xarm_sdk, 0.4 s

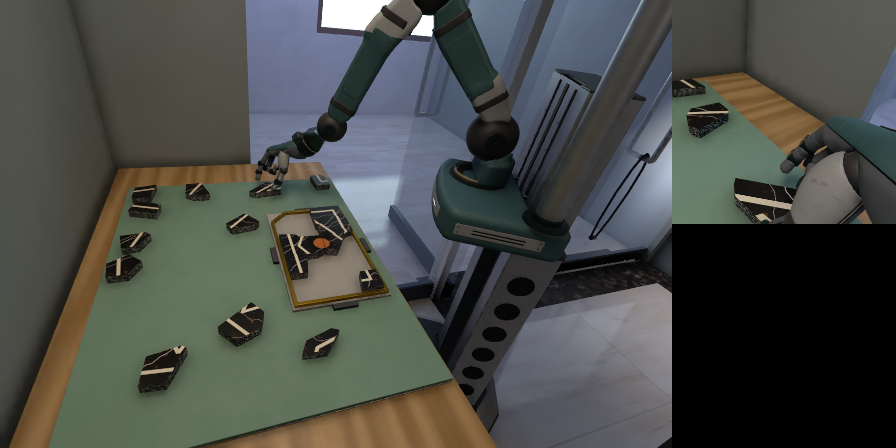R 599 55 49, 27 43 -86, 85 -53 0, 37, tips 15 11 124, 15 83 126, 6 43 74. Base. Camera 261 866 515, 13 -82 -56, -97 -23 11
arm.set_servo_cartesian([599.3, 54.7, 49.2, 180.0, -30.7, 58.0])
arm.set_gripper_position(330)
arm.move_thumb(15.2, 11.0, 124.4)
arm.move_index(15.2, 83.3, 125.7)
arm.move_middle(6.2, 43.3, 74.2)
base.move(0.0, 0.0, 0.0)

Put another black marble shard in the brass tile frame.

arm.set_servo_cartesian([598.7, 53.5, 36.3, 179.7, -31.1, 57.7])
arm.set_gripper_position(250)
arm.move_thumb(15.2, 18.0, 124.4)
arm.move_index(15.3, 79.3, 125.7)
arm.move_middle(6.2, 43.3, 74.3)
